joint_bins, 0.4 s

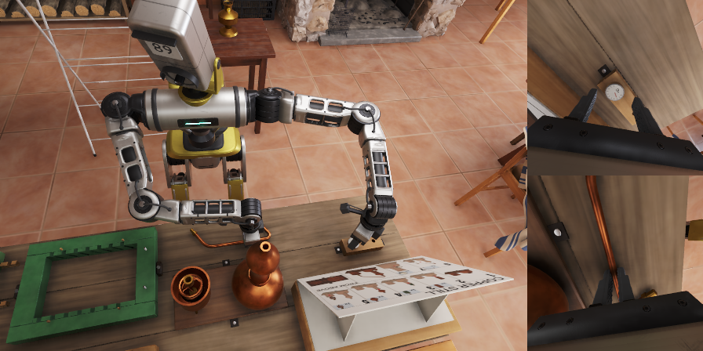R joints 68 -9 -87 76 67 -91 -8, 364 131 14, 0 0 -100, -100 -5 0, 11. L joints 107 74 -119 85 -84 78 -128, 428 481 86, 0 0 -100, -69 73 0, 62. Torso joints 358. Base. Camera 770 45 988, -56 15 -81, 15 99 8

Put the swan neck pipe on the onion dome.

135 132 133 144 125 123 140 0 128 128 128 128 128 128 128 145 128 128 128 128
